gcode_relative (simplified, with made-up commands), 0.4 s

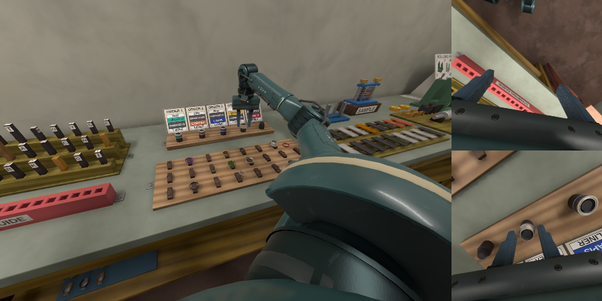R 457 -589 38, 0 0 -100, 72 70 1, 38. L 427 196 207, 0 0 -100, 0 100 0, 110. Base. Head -48 35. Camera 89 -65 333, 55 -60 -57, -74 -67 0

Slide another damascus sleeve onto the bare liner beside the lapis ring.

T1 G91 G1 X-10.5 Y39.0 Z19.3 A0.1 B0.0 C1.3 S37.9
